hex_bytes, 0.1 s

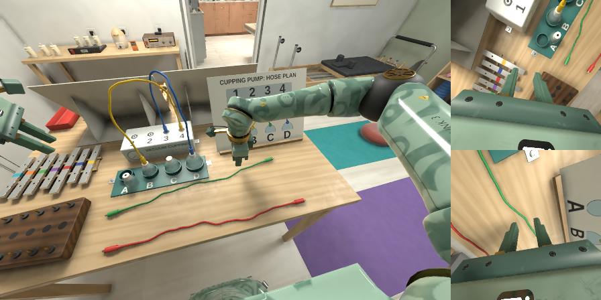R 45 435 346, 4 99 9, -7 -9 99, 32. L -484 297 287, 17 96 21, 47 11 -88, 32. Base. Camera 512, 0 75 67, 100 0 0

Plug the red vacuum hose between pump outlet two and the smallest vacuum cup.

7A57C48078087277BFB668098E184380971C836B66800800800
